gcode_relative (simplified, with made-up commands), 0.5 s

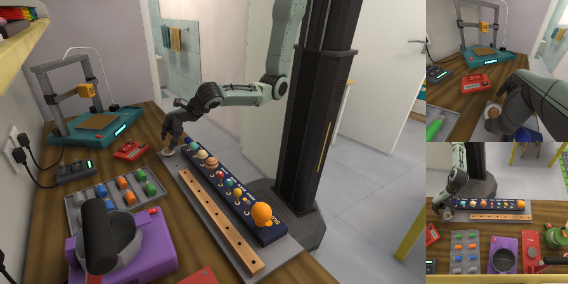R 591 17 74, 47 7 -88, 13 -99 0, 42, tips 20 15 149, 20 98 150, 8 53 89, -13 48 79. Camera 711 796 520, -32 -80 -51, -92 38 -2

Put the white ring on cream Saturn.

G91 G1 X0.2 Y-0.1 Z-28.9 A0.0 B0.0 C0.0 S41.9
